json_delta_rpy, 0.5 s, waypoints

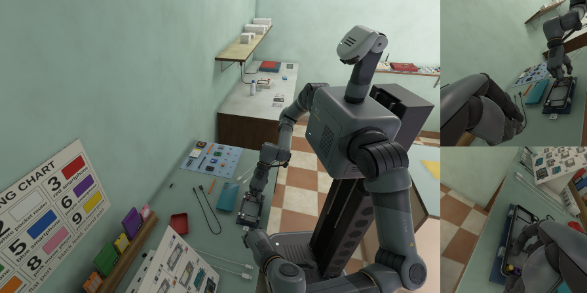R 326 -34 844, -1 -6 -100, 57 82 -5, 17, tips 17 23 108, 26 69 109, 6 45 69, -13 40 63. L 408 284 981, 8 -43 -90, -34 84 -43, 0, tips 16 -41 123, 24 -52 125, 6 -51 124, -13 -52 121. Base. Camera 530 687 1687, -3 -80 -60, -100 6 -3

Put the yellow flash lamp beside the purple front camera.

{"right": {"grip": 0.45, "thumb": {"thumb_x": 0.0, "thumb_y": -17.0, "thumb_z": 11.0}, "index": {"index_x": 1.8, "index_y": 19.7, "index_z": 12.5}, "middle": {"middle_x": 0.0, "middle_y": -0.6, "middle_z": 5.2}, "ring": {"ring_x": 0.0, "ring_y": 0.0, "ring_z": 4.0}}, "left": {"position": {"x": 0.1, "y": 0.0, "z": 0.0}, "thumb": {"thumb_x": 0.1, "thumb_y": -3.0, "thumb_z": -0.5}, "index": {"index_x": 0.0, "index_y": 2.0, "index_z": -0.9}, "middle": {"middle_x": 0.0, "middle_y": 0.7, "middle_z": -0.3}, "ring": {"ring_x": -0.5, "ring_y": -0.2, "ring_z": 0.0}}, "base": {"forward": -0.1, "left": 0.0, "turn_left": 0.0}}
